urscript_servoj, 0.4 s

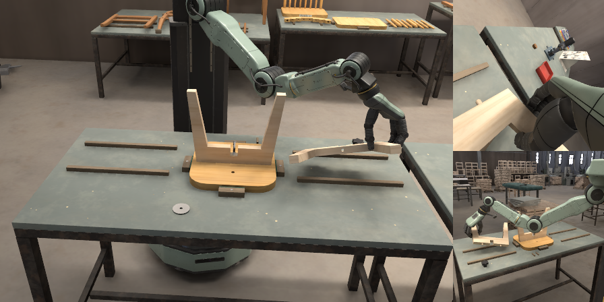R joints -36 53 67 13 -85 -55, 687 483 137, 34 -11 -93, 8 99 -9, 37, tips 21 28 149, 27 86 149, 5 81 149, -16 80 145. Torso joints 517. Base. Camera 1761 -193 753, -86 15 -49, 16 99 2
servoj([-0.6232, 0.9188, 1.1670, 0.2283, -1.4833, -0.9564])
rq_move(174)
set_thumb([0.021, 0.028, 0.149])
set_index([0.027, 0.086, 0.149])
set_middle([0.005, 0.081, 0.149])
set_ring([-0.016, 0.080, 0.145])
set_torso([0.517])
set_base([0.000, 0.000, 0.0000])

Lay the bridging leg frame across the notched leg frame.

servoj([-0.6021, 0.8160, 1.4453, -0.0324, -1.3961, -0.9441])
rq_move(208)
set_thumb([0.022, 0.059, 0.139])
set_index([0.027, 0.071, 0.146])
set_middle([0.006, 0.071, 0.147])
set_ring([-0.016, 0.080, 0.146])
set_base([0.000, 0.000, 0.0003])
